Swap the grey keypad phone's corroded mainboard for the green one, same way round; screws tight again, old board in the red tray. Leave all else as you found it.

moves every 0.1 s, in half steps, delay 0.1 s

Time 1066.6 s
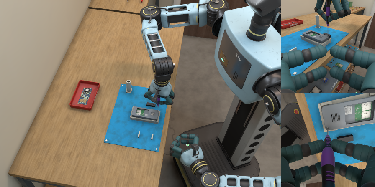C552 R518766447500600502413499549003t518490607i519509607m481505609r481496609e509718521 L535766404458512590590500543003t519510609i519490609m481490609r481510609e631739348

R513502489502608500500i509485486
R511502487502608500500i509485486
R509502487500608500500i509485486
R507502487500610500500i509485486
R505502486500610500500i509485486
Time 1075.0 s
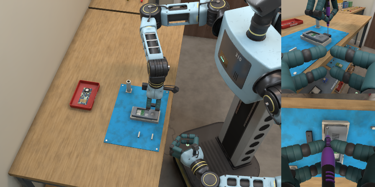C552 R511766443497600499484498401003t518490607i519509607m481505609r481496609e508713520 L535766404458512590590500543003t519510609i519490609m481490609r481510609e631739348

R508504517502594500500i509485486
R510504517502604500500i509485486
R511502515500606500500i509485486
R513502515500608500500i509485486
R515502513500608500500i509485486
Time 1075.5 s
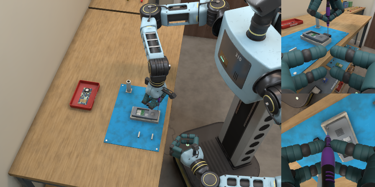C552 R513766446498600501428499431003t518490607i519509607m481505609r481496609e508714522 L535766404458512590590500543003t519510609i519490609m481490609r481510609e631739348

R517502511502610500500i509485486
R519502508502610500500i509485486
R518502504502610500500i509485486
R518504502500608500500i509485486
R518504500500608500500i509485486
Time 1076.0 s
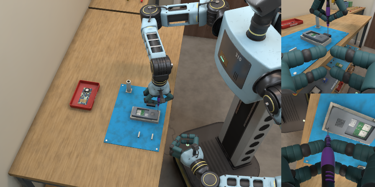C552 R516766447499600503400499499003t518490607i519509607m481505609r481496609e509716522 L534766404458512590590500543003t519510609i519490609m481490609r481510609e631739348

R518504498500608500500i509485486
R518502494502608500500i509485486
R515502493502608500500i509485486
R515502491502608500500i509485486
R513504489500610500500i509485486
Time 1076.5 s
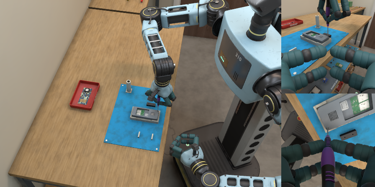C552 R519766446501600503426499567003t518490607i519509607m481505609r481496609e509718520 L535766404458512590590500543003t519510609i519490609m481490609r481510609e631739348

R511504487500610500500i509485486
R507504485500610500500i509485486
R505502486500608500500i509485486
R503502484500608500500i509485486
R501502484500608500500i509485486
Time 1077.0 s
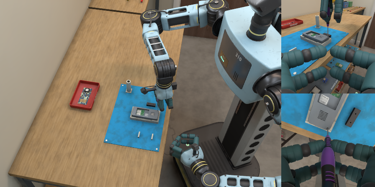C552 R521766443502600501492499600003t518490607i519509607m481505609r481496609e509720518 L535766404458512590590500543003t519510609i519490609m481490609r481510609e631739348

R497502486500608500500i509485486
R495504486500608500500i509485486
R491504487500610500500i509485486
R491502489500610500500i509485486
R489502491500610500500i509485486
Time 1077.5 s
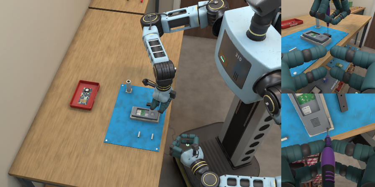C552 R520766440503600499562499579003t518490607i519509607m481505609r481496609e510722515 L535766404458512590590500543003t519510609i519490609m481490609r481510609e631739348

R487502493498608500500i509485486
R486502495498608500500i509485486
R484502497498608500500i509485486
R484502499500608500500i509485486
R484504501500608500500i509485486
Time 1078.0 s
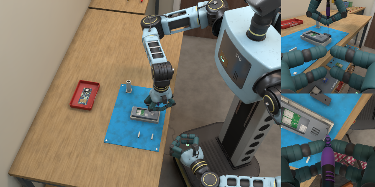C552 R517766438501600497599499515003t518490607i519509607m481505609r481496609e510724515 L535766404458512590590500543003t519510609i519490609m481490609r481510609e631739348

R484504503500610500500i509485486
R485502507500610500500i509485486
R485502511500610500500i509485486e499496508
R485504513500608500500i509485486e497492512
R487502515500608500500i509485486
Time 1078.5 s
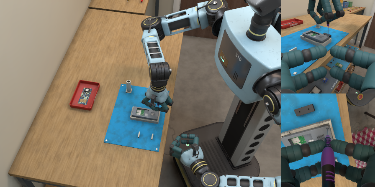C552 R513766439500600497583499444003t518490607i519509607m481505609r481496609e511725516 L534766404458512590590500543003t519510609i519490609m481490609r481510609e631739348

R491502515500598500500i509485486
R493502511500570500500i509485486
Ri509485486
Ri509485486
Ri509485486
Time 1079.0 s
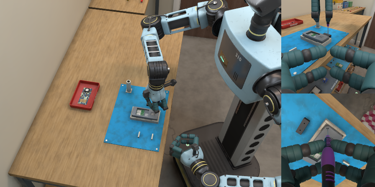C552 R512766440499600498544499410003t518490607i519509607m481505609r481496609e511725517 L535766404458512590590500543003t519510609i519490609m481490609r481510609e631739348

Ri509485486
Ri509485486
R502498504i509485486
R502492504i509485486
R502488502498490502500i509485485
R504490500498476502500i509485485
R508492495498442502500i509485485
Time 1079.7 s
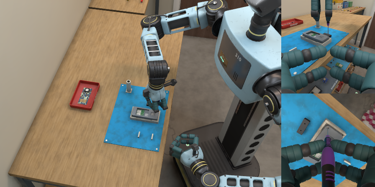C552 R512765440498600498547499412003t518490607i519509607m481505609r481496609e511725517 L534766404458512590590500543003t519510609i519490609m481490609r481510609e631739348

R511494491500402500500i509485485
R515494489500370500500i509485485
R519496490500354500500i509485485
R524496494500348500500i509485485
R524494498500346500500i509485485
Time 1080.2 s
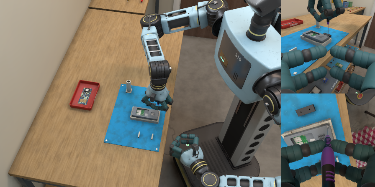C552 R515764438500600497597499475003t518490607i519509607m481505609r481496609e510722515 L534766404458512590590500543003t519510609i519490609m481490609r481510609e632739348

R524494504500346500500i509485485
R523494508498346500500i509485485
R523496514498346500500i509485485
R520496518500346500500i509485485
R516496523500346500500i509485485
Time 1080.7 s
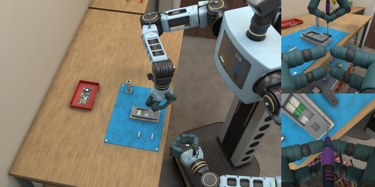C552 R519763439502600499568499573003t518490607i519509607m481505609r481496609e509719516 L534766404458512590590500543003t519510609i519490609m481490609r481510609e631739348

R510496525500346500500i509485485
R506498526500346498500i509485485
R500498526500346498500i509485485
R496498524500346500500i509485485
R490498525500346500500i509485485
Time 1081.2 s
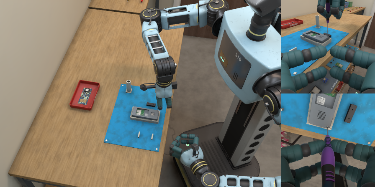C552 R520763444503600502469499595003t518490607i519509607m481505609r481496609e509717519 L534766404458512590590500543003t519510609i519490609m481490609r481510609e631739348

R486500521500346500500i509485485
R483500518500346500500i509485485
R479500514498346500500i509485485
R479498510498346500500i509485485
R476498504500346500500i509485485
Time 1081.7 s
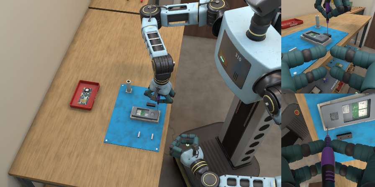C552 R516763447499600503402499518003t518490607i519509607m481505609r481496609e508714522 L534766404458512590590500543003t519510609i519490609m481490609r481510609e631739348

R476498500500346500500i509485485
R477500494500346500500i509485485
R481500488500346500500i509485485
R485500485500346500500i509485485
R488498483500348500500i509485485
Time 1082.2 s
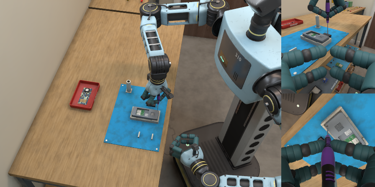C552 R512763445497600501437499422003t518490607i519509607m481505609r481496609e508712521 L534766404458512590590500543003t519510609i519490609m481490609r481510609e631739348

R493498485498380500500i509485485
R497498490498426500500i509485485
Ri509485485
Ri509485485
Ri509485485
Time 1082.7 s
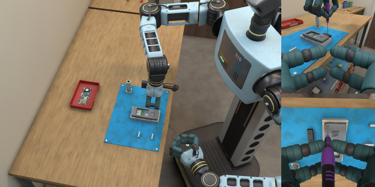C552 R511763443497600499485499401003t518490607i519509607m481505609r481496609e508712520 L534766404458512590590500543003t519510609i519490609m481490609r481510609e632739348

Ri509485485
R502502502500500500500i509485485
R504506502i509485485
R504512502i509485485
R504512504i509485485
R502512504i509485485
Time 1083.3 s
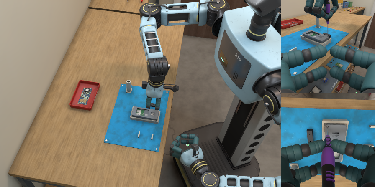C552 R511765443497600499486499401003t518490607i519509607m481505609r481496609e508712520 L534766404458512590590500543003t519510609i519490609m481490609r481510609e632739348

R502508504500498500500i509485485
R502508502i509485485
R502508502i509485485
R502508502i509485485
Ri509485486
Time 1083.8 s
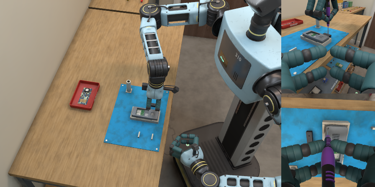C552 R511766443497600499486499401003t518490607i519509607m481505609r481496609e508713520 L535766404458512590590500543003t519510609i519490609m481490609r481510609e631739348

Ri509485486
Ri509485486
Ri509485486
Ri509485486
Ri509485486
Ri509485486
R500502502i509485486
R500498502i509485486
R500496502i509485486
Ri509485486
R500500502i509485486
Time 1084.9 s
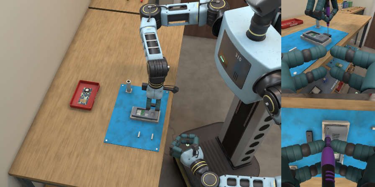C552 R511766443498600499486499401003t518490607i519509607m481505609r481496609e508713520 L534766404458512590590500543003t519510609i519490609m481490609r481510609e631739348

R502504502i509485486
R502506504i509485486
Ri509485486
Ri509485486
Ri509485486
Ri509485486
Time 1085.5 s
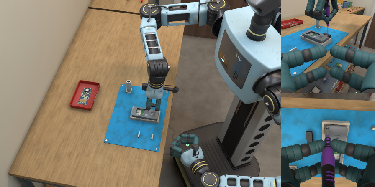C552 R511766443498600499486499401003t518490607i519509607m481505609r481496609e508713520 L535766404458512590590500543003t519510609i519490609m481490609r481510609e631739348

Ri509485486
R502504504500514500500i509485486
R505504512500558500500i509485486
R508504517500604502500i509485486
R512504521500638502500i509485486
R516504521500652500500i509485486
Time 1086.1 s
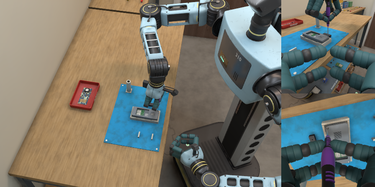C552 R512766445497600500446499416003t518490607i519509607m481505609r481496609e508714521 L535766404458512590590500543003t519510609i519490609m481490609r481510609e631739348

R520504516500656500500i509485486
R523504512502658500500i509485486
R525504508502658500500i509485486
R526504504502658500500i509485486
R524504498500658500500i509485486
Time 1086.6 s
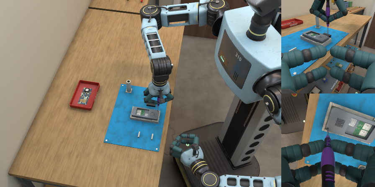C552 R516766447499600503400499508003t518490607i519509607m481505609r481496609e509716522 L535766404458512590590500543003t519510609i519490609m481490609r481510609e631739348

R523504492500658500500i509485486
R521504488500658500500i509485486
R517504482500658500500i509485486
R512504481500658500500i509485486
R508504479502658500500i509485486
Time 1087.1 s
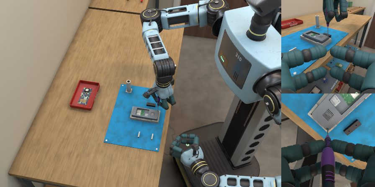C552 R520766444502600501461499592003t518490607i519509607m481505609r481496609e509720519 L535766404458512590590500543003t519510609i519490609m481490609r481510609e631739348

R502504478500658500500i509485486
R496504478500658500500i509485486
R492504479500658500500i509485486
R486504481500658500500i509485486
R483504485500658500500i509485486
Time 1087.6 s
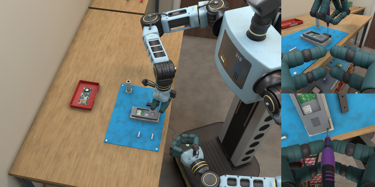C552 R520766440503600499564499577003t518490607i519509607m481505609r481496609e510723515 L535766404458512590590500543003t519510609i519490609m481490609r481510609e631739348

R479504490500658500500i509485486
R477504494500658500500i509485486
R476504500500658500500i509485486
R476504506500658500500i509485486e503508506
R479504510500644500500i509485486e499498512
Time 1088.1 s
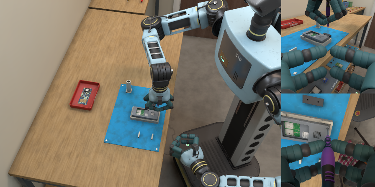C552 R515766438501600498598499480003t518490607i519509607m481505609r481496609e511725515 L535766404458512590590500543003t519510609i519490609m481490609r481510609e631739348

R487504507500602502500i509485486
R493504507i509485486
Ri509485486
R498504502498506500500i509485486
R500504502i509485486
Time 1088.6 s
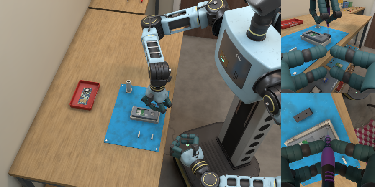C552 R513766439499600498580499440003t518490607i519509607m481505609r481496609e510724515 L535766404458512590590500543003t519510609i519490609m481490609r481510609e631739348

Ri509485486
Ri509485486
Ri509485486
Ri509485486
R500498502i509485486
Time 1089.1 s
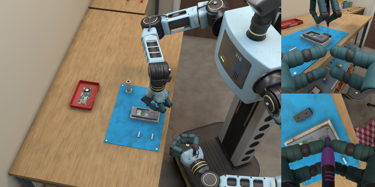C552 R513766439500600497580499440003t518490607i519509607m481505609r481496609e510724516 L535766404458512590590500543003t519510609i519490609m481490609r481510609e631739348

R500492502i509485486
R500484502i509485486
R500478500i509485486
R500480502i509485486
Ri509485486
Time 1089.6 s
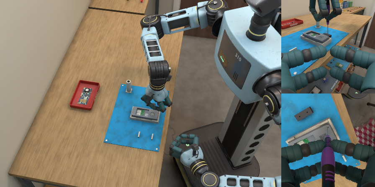C552 R513764438499600497580499440003t518490607i519509607m481505609r481496609e510723515 L534766404458512590590500543003t519510609i519490609m481490609r481510609e631739348

R502494502i509485486
Ri509485486
Ri509485486
Ri509485486
R502500502500488500500i509485486
R510500497500450500500i509485486
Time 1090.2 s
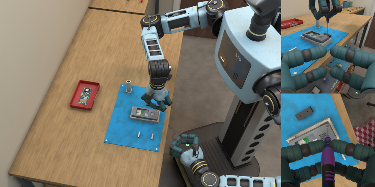C552 R513763438499600497580499441003t518490607i519509607m481505609r481496609e510723515 L534766404458512590590500543003t519510609i519490609m481490609r481510609e631739348

R518500494500410500500i509485486
R522498496500382500500i509485486
R524498500500370500500i509485486
R522498504500366500500i509485486
R521500506500378500500i509485486
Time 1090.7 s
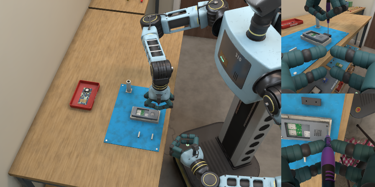C552 R517763438501600498599499511003t518490607i519509607m481505609r481496609e510721514 L534766404458512590590500543003t519510609i519490609m481490609r481510609e631739348

R514498505498416500500i509485486
Ri509485486
R502500504500484500500i509485486
Ri509485486
R500500502i509485486
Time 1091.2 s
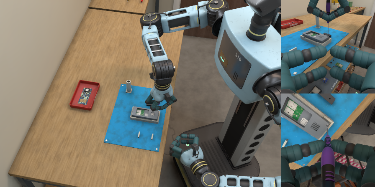C552 R518763438502600498589499546003t518490607i519509607m481505609r481496609e509720514 L534766404458512590590500543003t519510609i519490609m481490609r481510609e631739348

Ri509485486
R502504504i509485486
R501510506i509485486
R501514506i509485486
R498512504i509485486
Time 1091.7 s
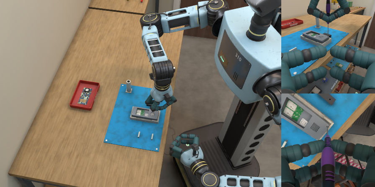C552 R518764438502600498589499546003t518490607i519509607m481505609r481496609e510721515 L534766404458512590590500543003t519510609i519490609m481490609r481510609e631739348

R500510504i509485486
R500506502i509485486
R502506502i509485486
R502508502i509485486
Ri509485486
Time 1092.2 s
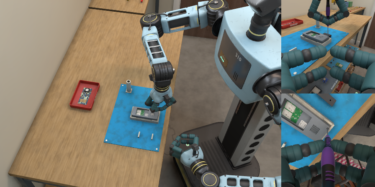C552 R518766438502600498589499546003t518490607i519509607m481505609r481496609e510722515 L534766404458512590590500543003t519510609i519490609m481490609r481510609e631739348

Ri509485486
Ri509485486
Ri509485486
Ri509485486
Ri509485486
Ri509485486
R502498502i509485486
R502496502i509485486
Ri509485486
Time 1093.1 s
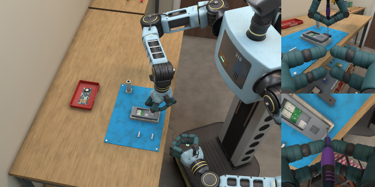C552 R518766438502600499589499546003t518490607i519509607m481505609r481496609e510721515 L534766404458512590590500543003t519510609i519490609m481490609r481510609e631739348

Ri509485486
R502502502i509485486
R500506502i509485486
Ri509485486
Ri509485486
Ri509485486
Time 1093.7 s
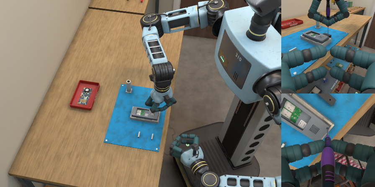C552 R518766438502600499589499546003t518490607i519509607m481505609r481496609e510722515 L535766404458512590590500543003t519510609i519490609m481490609r481510609e631739348

Ri509485486
Ri509485486
Ri509485486
Ri509485486
R496504502498530500500i509485486
R490504499498574500500i509485486
R484504499498614500500i509485486
R480504502500634500500i509485486
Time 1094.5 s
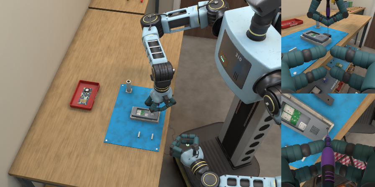C552 R517766438501600498596499526003t518490607i519509607m481505609r481496609e510722515 L535766404458512590590500543003t519510609i519490609m481490609r481510609e631739348

R484506503500612500500i509485486
R490506503500570500500i509485486
Ri509485486
Ri509485486
Ri509485486
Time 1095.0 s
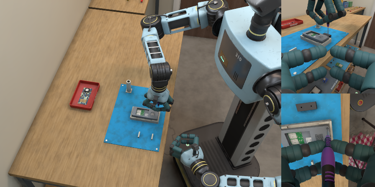C552 R515766438500600498595499470003t518490607i519509607m481505609r481496609e510724515 L535766404458512590590500543003t519510609i519490609m481490609r481510609e631739348

Ri509485486
Ri509485486
R500502504i509485486
R500496504i509485486
R500488504i509485486
